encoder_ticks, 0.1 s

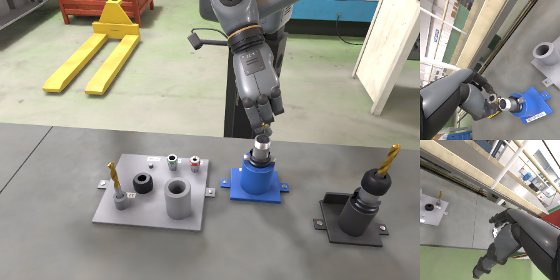R joints 61 72 -21 99 -108 95 -148, 561 -231 343, 0 0 -100, 100 0 0, 96, tips 17 -13 122, 29 106 124, 6 107 125, -18 107 121. L joints 110 71 -113 115 71 -86 91, 579 283 187, -22 30 -93, -83 -55 2, 8, tips 16 -29 123, 25 -62 125, 6 -45 64, -14 -42 57. Torso joints 673. Base. Camera 1011 411 519, -66 -37 -65, -50 87 2
2744,2868,1810,3179,818,3134,368,96,17,-13,122,29,106,124,6,107,125,-18,107,121,3300,2856,763,3361,2857,1065,3086,8,16,-29,123,25,-62,125,6,-45,64,-14,-42,57,673,0,0,2048

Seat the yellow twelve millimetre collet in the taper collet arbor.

2744,2868,1810,3179,818,3134,368,96,17,-13,122,29,106,124,6,107,125,-18,107,121,3288,2945,775,3417,2816,1158,3076,0,19,-46,119,24,-47,119,6,-45,64,-13,-42,57,673,0,0,2048
